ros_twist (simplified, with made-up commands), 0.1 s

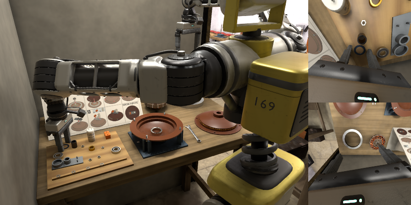R 501 -249 312, 1 0 -100, 0 100 0, 110. L 527 371 20, 0 0 -100, -71 71 0, 45. Base. Camera -274 535 542, 72 -54 -42, -61 -80 -1

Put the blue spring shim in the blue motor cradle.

right_twist: {linear: {x: 0.000, y: 0.000, z: 0.000}, angular: {x: 0.00, y: 0.00, z: 0.00}}
right_gripper: {position: 0.110}
left_twist: {linear: {x: 0.000, y: 0.000, z: 0.000}, angular: {x: 0.02, y: -0.01, z: -0.08}}
left_gripper: {position: 0.030}
cmd_vel: {linear: {x: 0.000, y: 0.000}, angular: {z: 0.00}}
